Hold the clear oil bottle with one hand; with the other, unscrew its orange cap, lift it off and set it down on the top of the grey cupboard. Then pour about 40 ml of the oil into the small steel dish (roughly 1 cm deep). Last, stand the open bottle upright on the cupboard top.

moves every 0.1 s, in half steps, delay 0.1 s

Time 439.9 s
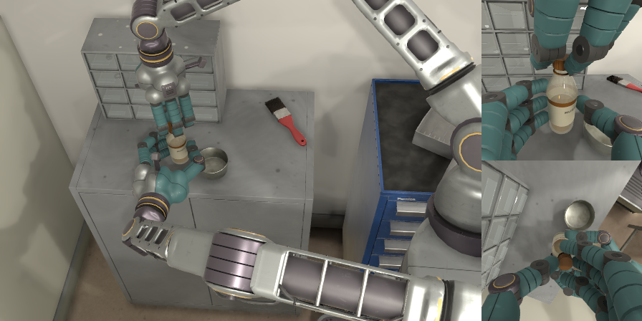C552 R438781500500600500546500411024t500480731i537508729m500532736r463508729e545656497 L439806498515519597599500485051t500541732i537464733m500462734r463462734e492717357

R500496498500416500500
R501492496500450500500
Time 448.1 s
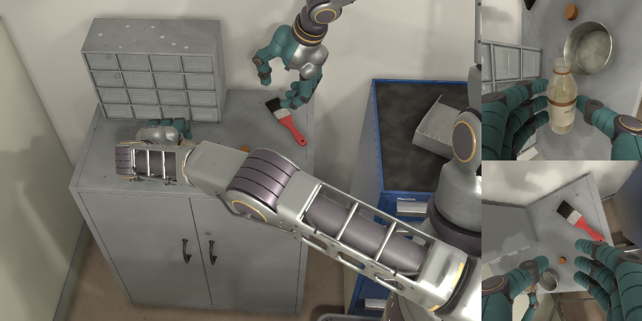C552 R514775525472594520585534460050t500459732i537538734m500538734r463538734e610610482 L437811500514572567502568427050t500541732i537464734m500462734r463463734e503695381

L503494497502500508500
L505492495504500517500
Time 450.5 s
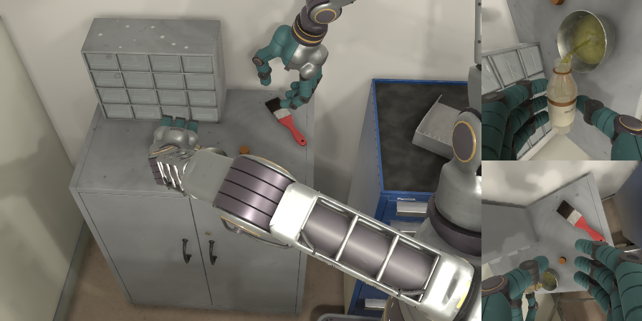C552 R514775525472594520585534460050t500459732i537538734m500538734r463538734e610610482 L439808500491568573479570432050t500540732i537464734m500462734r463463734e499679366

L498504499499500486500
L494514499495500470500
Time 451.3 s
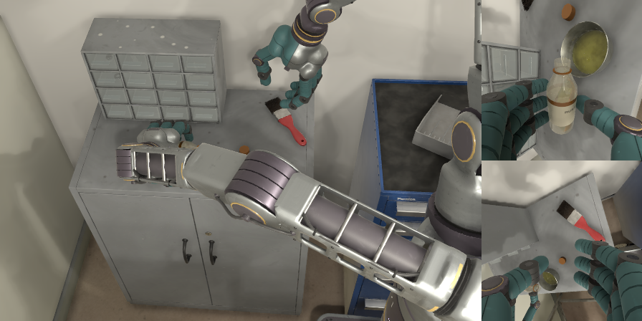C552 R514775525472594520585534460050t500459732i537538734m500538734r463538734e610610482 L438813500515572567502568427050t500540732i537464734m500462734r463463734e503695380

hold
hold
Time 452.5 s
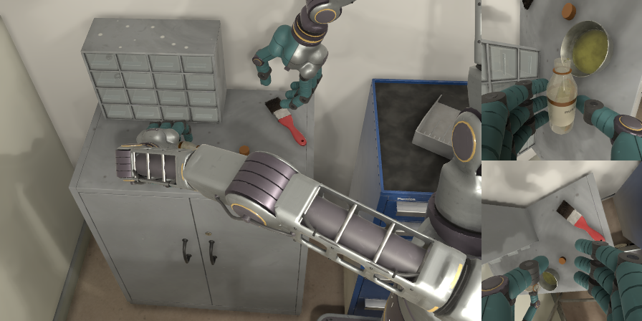C552 R514775525472594520585534460050t500459732i537538734m500538734r463538734e610610482 L438813500515572568503568427050t500540732i537464734m500462734r463463734e503696381

L497492495505492486500
L494490493505488480500
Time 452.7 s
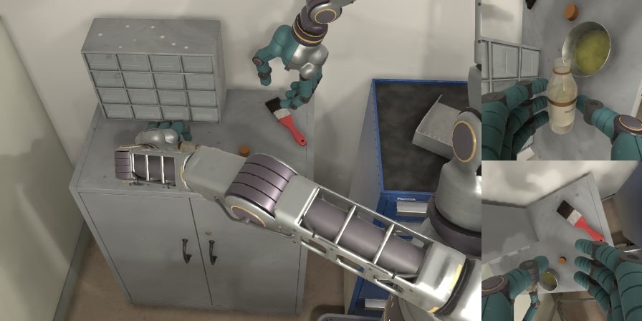C552 R514775525472594520585534460050t500459732i537538734m500538734r463538734e610610482 L437813500516571568507568427050t500540732i537464734m500462734r463463734e503697380

L494490493508484473500
L494488493509482471500e491552490
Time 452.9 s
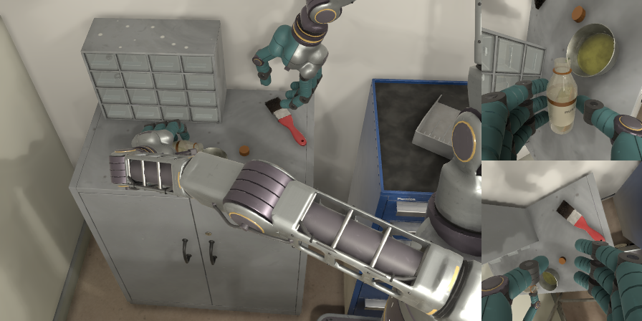C552 R514775525472594520585534460050t500459732i537538734m500538734r463538734e610610482 L436812499518569570516569429050t500540732i537464734m500462734r463463734e502700379

L492490492509480471500e492550492
L492488492509482471500
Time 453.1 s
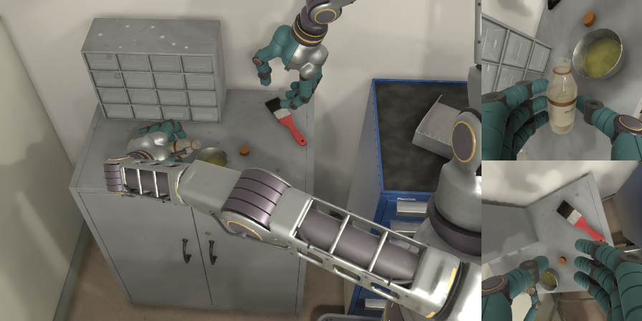C552 R514775525472594520585534460050t500459732i537538734m500538734r463538734e610610482 L436812499520565573526568432050t500540732i537464734m500462734r463463734e501704378

L492490492509482471500
L491490490509480471500
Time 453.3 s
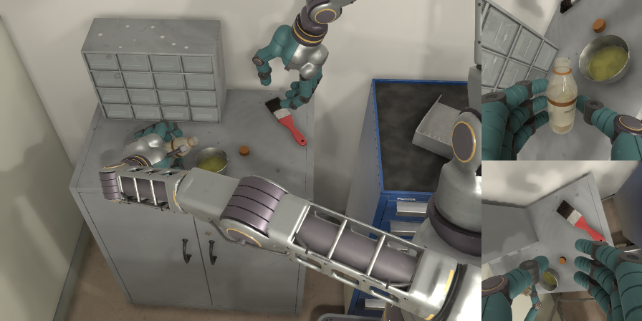C552 R514775525472594520585534460050t500459732i537538734m500538734r463538734e610610482 L435811499522561576538566436050t500540732i537464734m500462734r463463734e500708376

L494490493509480471500
L492490492509480471500
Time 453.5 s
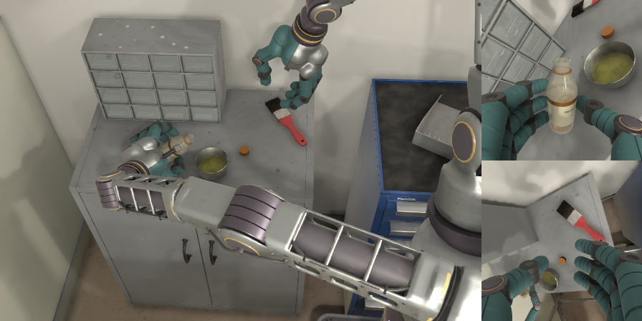C552 R514775525472594520585534460050t500459732i537538734m500538734r463538734e610610482 L434810498523556579550563441050t500540732i537464734m500462734r463463734e498711374

L494490491509482471500
L493492489509482471500
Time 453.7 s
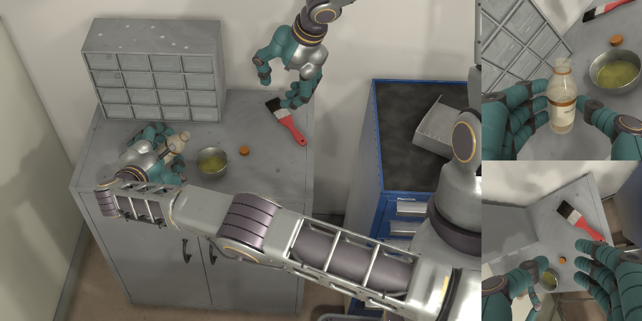C552 R514775525472594520585534460050t500459732i537538734m500538734r463538734e610610482 L432809498523551583564557448050t500540732i537464734m500462734r463463734e497714372

L494492493509482469500
L494492491509482469500
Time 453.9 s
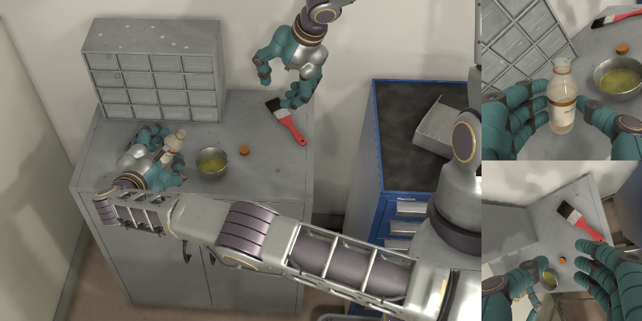C552 R514775525472594520585534460050t500459732i537538734m500538734r463538734e610610482 L431809497523547586571552453050t500540732i537464734m500462734r463463734e497717370

L494492491509480471500
L494492491509480471500
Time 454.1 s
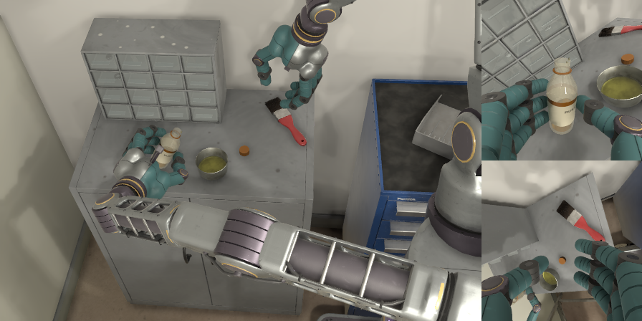C552 R514775525472594520585534460050t500459732i537538734m500538734r463538734e610610482 L430808497522542588580544459050t500540732i537464734m500462734r463463734e496720368

L494494491509482471500
L494494491509482471500
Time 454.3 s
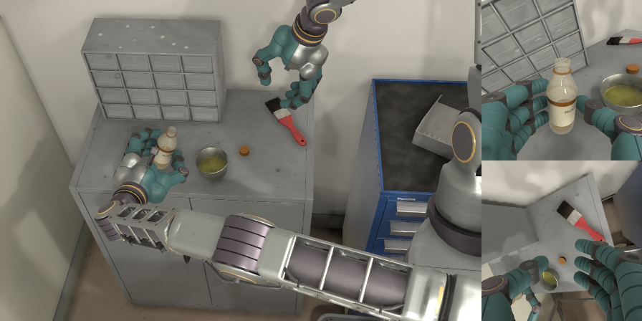C552 R514775525472594520585534460050t500459732i537538734m500538734r463538734e610610482 L429808496519537591587536467050t500540732i537464734m500462734r463463734e495720365

L492496492509480471500
L492496492507482471500
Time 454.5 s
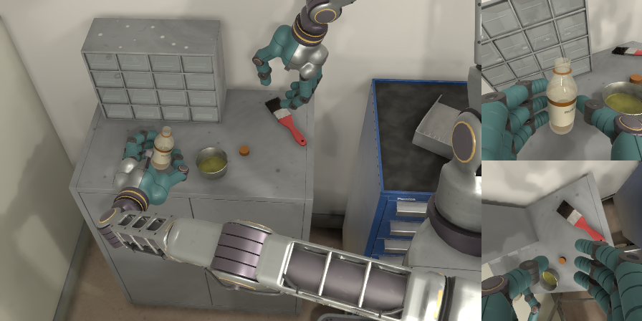C552 R514775525472594520585534460050t500459732i537538734m500538734r463538734e610610482 L428808496517532593593527474050t500540732i537464734m500462734r463463734e494721363

L493500489507482471500
L494506491507482471500
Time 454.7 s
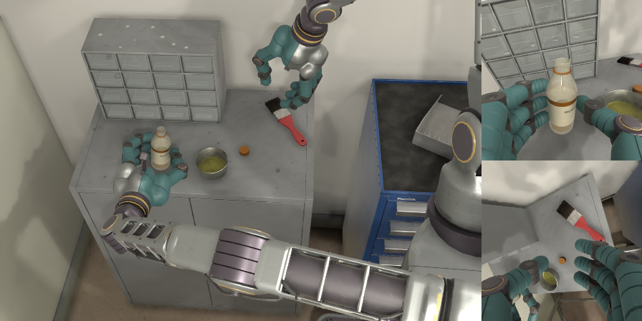C552 R514775525472594520585534460050t500459732i537538734m500538734r463538734e610610482 L426808495513527596598514483050t500540732i537464734m500462734r463463734e493722361

L499518494507486480500
L499526494503492489500
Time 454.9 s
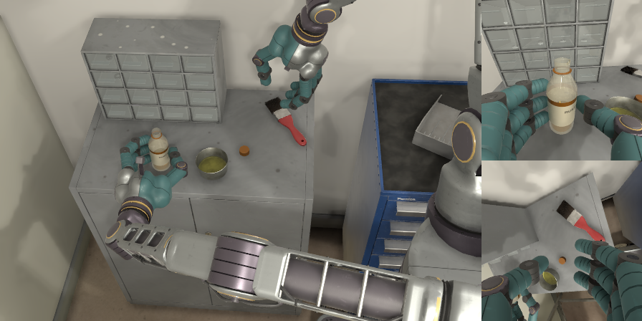C552 R514775525472594520585534460050t500459732i537538734m500538734r463538734e610610482 L425809495509523597599504490050t500540732i537464734m500462734r463463734e492723358

L501524496
L501512498
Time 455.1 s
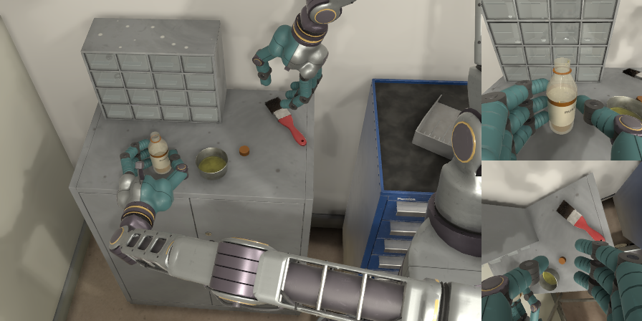C552 R514775525472594520585534460050t500459732i537538734m500538734r463538734e610610482 L425812494508522597600501492050t500540732i537464734m500462734r463463734e493727358

L503506497500500500500
L503504497
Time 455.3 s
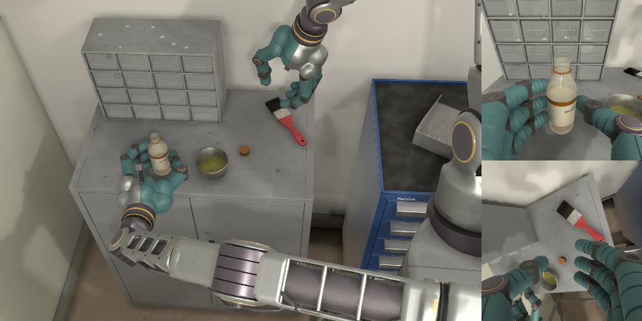C552 R514775525472594520585534460050t500459732i537538734m500538734r463538734e610610482 L425814495508522597600501492050t500540732i537464734m500462734r463463734e493729358

hold
hold
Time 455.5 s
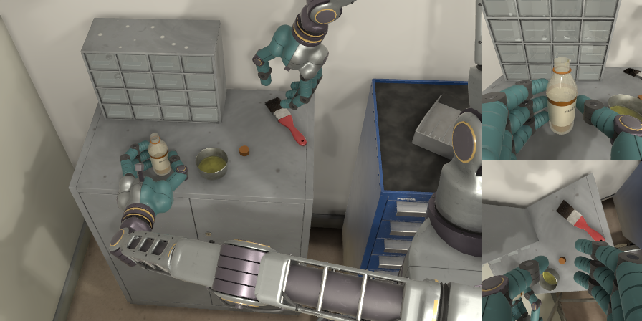C552 R514775525472594520585534460050t500459732i537538734m500538734r463538734e610610482 L425814495508521597600500492050t500540732i537464734m500462734r463463734e493730358

hold
L503496497500500500500
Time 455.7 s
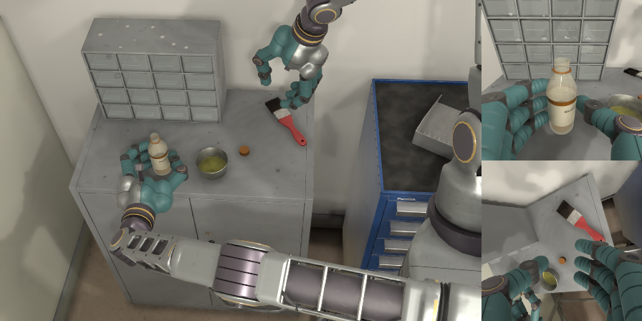C552 R514775525472594520585534460050t500459732i537538734m500538734r463538734e610610482 L425814495508522597600500492050t500540732i537463734m500462734r463463734e493730359

hold
hold
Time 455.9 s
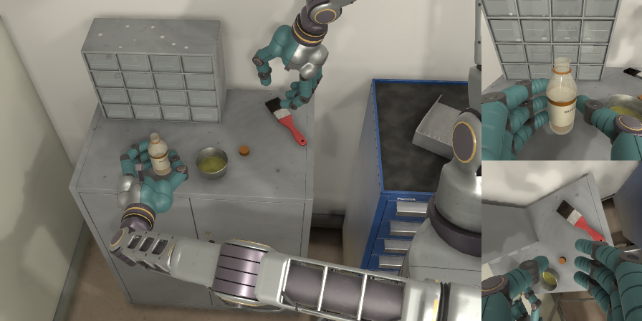C552 R514775525472594520585534460050t500459732i537538734m500538734r463538734e610610482 L425814495508522597600500492050t500540732i537464734m500462734r463463734e493730358

hold
L503494497
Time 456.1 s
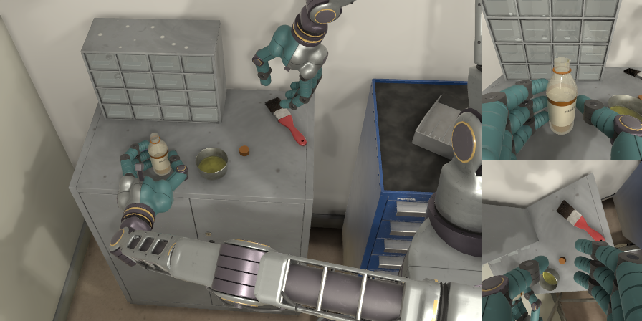C552 R514775525472594520585534460050t500459732i537538734m500538734r463538734e610610482 L425814495508522597600500492050t500540732i537464734m500462734r463463734e493730358

hold
hold
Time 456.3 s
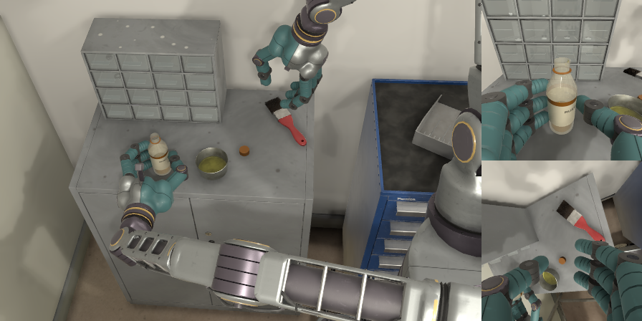C552 R514775525472594520585534460050t500459732i537538734m500538734r463538734e610610482 L425814495508522597600500492050t500540732i537464734m500462734r463463734e493730358

hold
L503496497t500489497i500505499m500506499r500505499
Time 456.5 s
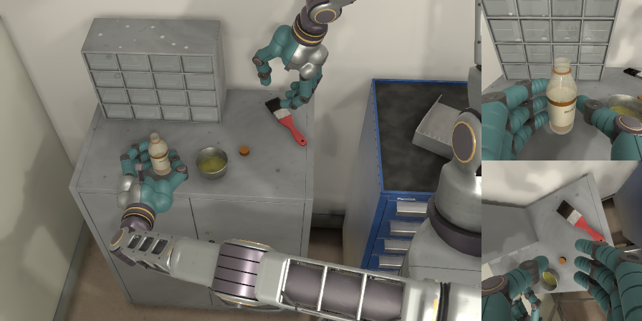C552 R514775525472594520585534460050t500459732i537538734m500538734r463538734e610610482 L425814495508522597600500492050t500540732i537464734m500462734r463463734e493729358

L503500497t500497499i500501500m500502500r500501500
L503504495t500501500i500499500m500499500r500499500
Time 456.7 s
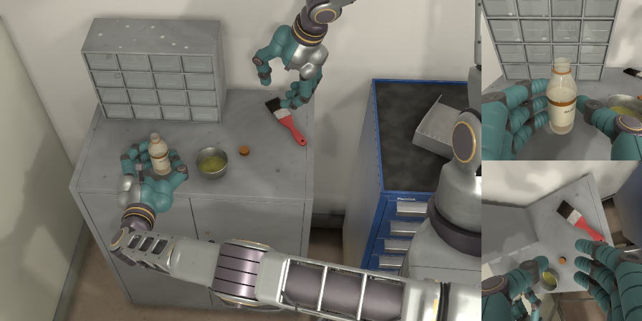C552 R514775525472594520585534460050t500459732i537538734m500538734r463538734e610610482 L425814495508522597600500492051t500540732i537463734m500461734r463462734e493730358

Lt500501500i500499500m500499500r500499500
Lt500502500i500498500m500498500r500498500
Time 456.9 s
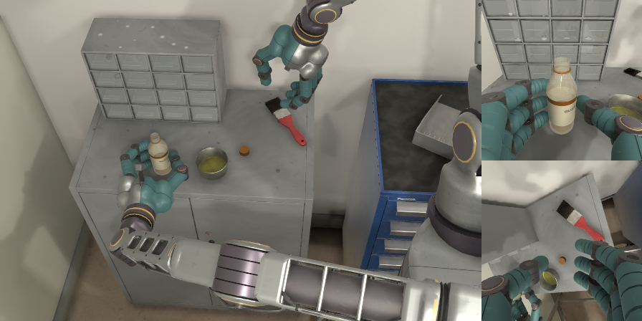C552 R514775525472594520585534460050t500459732i537538734m500538734r463538734e610610482 L425814495508522597600500492054t500542732i537462734m500460735r463461734e493730358

L503500497t500502500i500498500m500498500r500498500
Lt500507500i500493500m500494500r500494500
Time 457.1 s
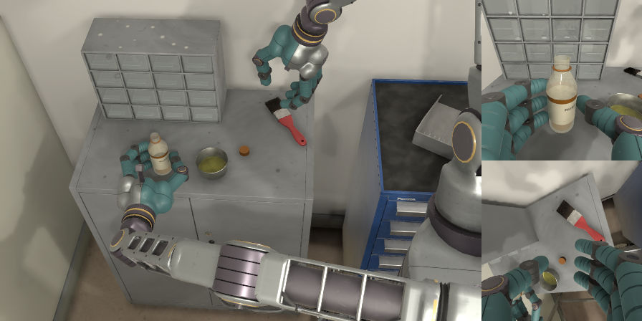C552 R514775525472594520585534460050t500459732i537538734m500538734r463538734e610610482 L425815494508522597600500492055t500543732i537461734m500459735r463460734e494731358

Lt500512500i500488500m500489500r500488500
Lt500516500i500484500m500485500r500484500
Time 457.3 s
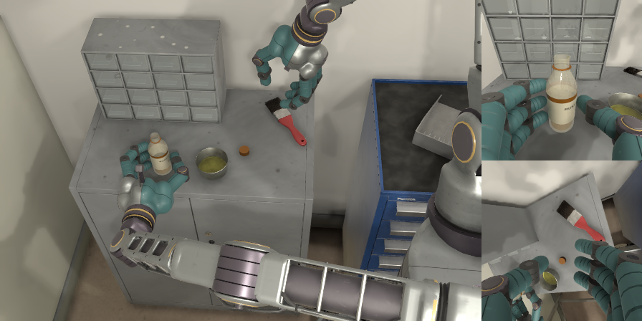C552 R514775525472594520585534460050t500459732i537538734m500538734r463538734e610610482 L425815495508522597600500492062t500546732i537457735m500456735r463457734e494731358

Lt500517500i500482500m500482500r500482500
Lt500513500m500488500
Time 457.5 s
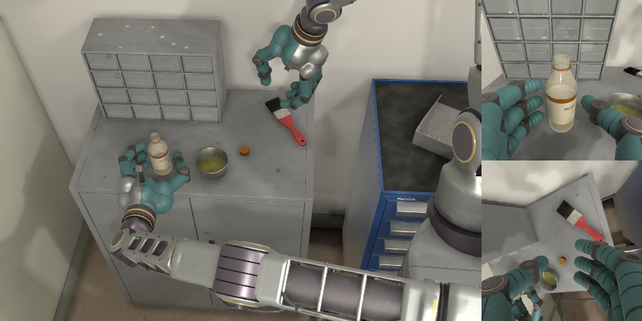C552 R514775525472594520585534460050t500459732i537538734m500538734r463538734e610610482 L425815494508522597600500492080t500555732i537447735m500447735r463447734e494731358

hold
hold
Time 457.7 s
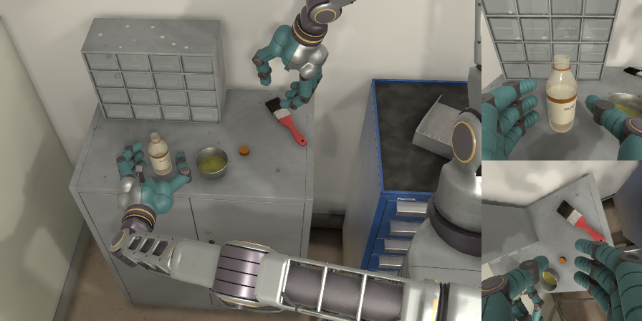C552 R514775525472594520585534460050t500459732i537538734m500538734r463538734e610610482 L425815494508522597600500492095t500562732i537440735m500439735r463440734e494731358

hold
hold
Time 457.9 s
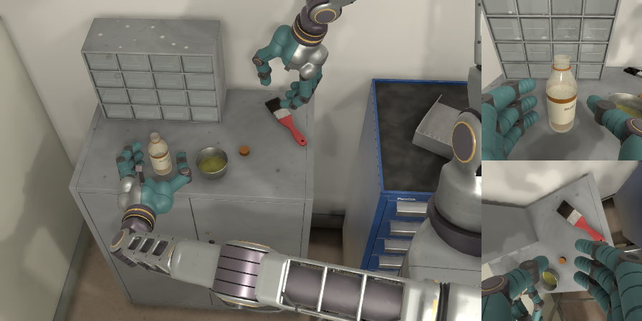C552 R514775525472594520585534460050t500459732i537538734m500538734r463538734e610610482 L425815494508522597600500492099t500565732i537438735m500438735r463438734e494731358

hold
hold
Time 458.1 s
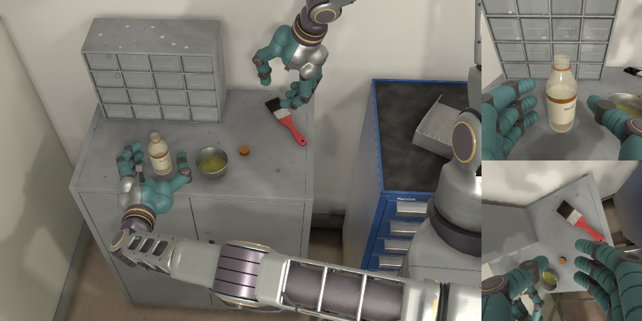C552 R514775525472594520585534460050t500459732i537538734m500538734r463538734e610610482 L425815495508522597600500492099t500565732i537438735m500438735r463438734e494731358

L503494497
L503494495
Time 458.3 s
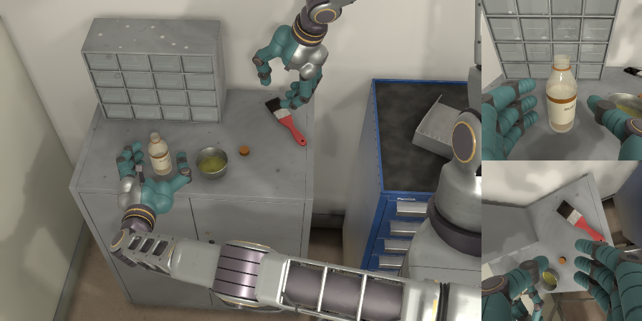C552 R514775525472594520585534460050t500459732i537538734m500538734r463538734e610610482 L425815495508522597600500492099t500565732i537438735m500438735r463438734e494731358

L501494487
L501492477
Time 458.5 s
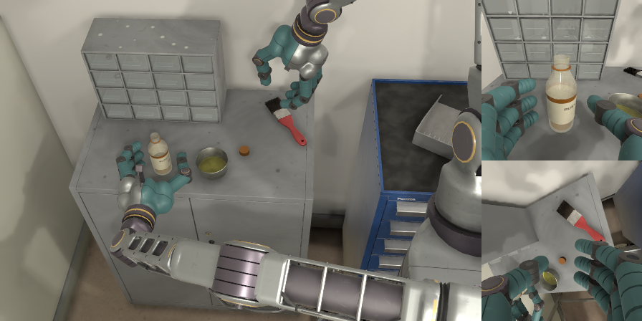C552 R514775525472594520585534460050t500459732i537538734m500538734r463538734e610610482 L425815494508522597600500492099t500565732i537438735m500438735r463438734e493730358

L500488459
L498484443500500500500
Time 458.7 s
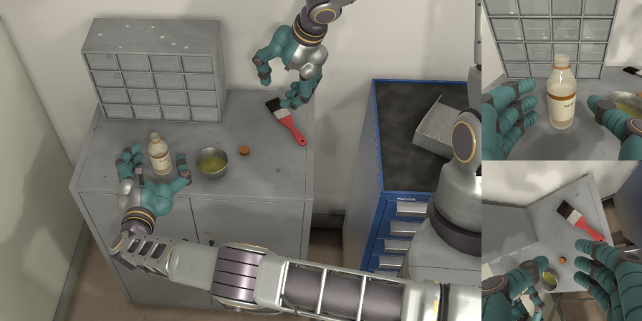C552 R514775525472594520585534460050t500459732i537538734m500538734r463538734e610610482 L425815492507522597600501492099t500565732i537438735m500438735r463438734e493729357

L499476430496500501500
L498468426492502500500
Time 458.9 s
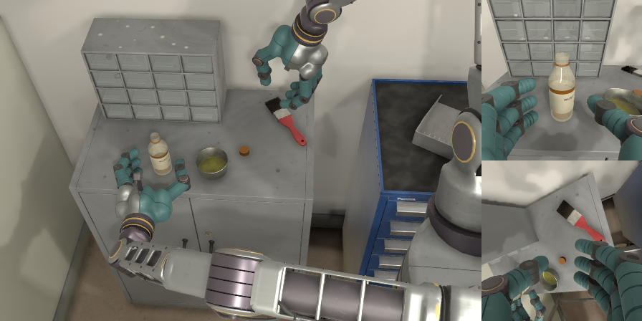C552 R514775525472594520585534460050t500459732i537538734m500538734r463538734e610610482 L424813485506522597600501493099t500565732i537438735m500438735r463438734e491725352

L496456427484504500500
L498450433477504499500
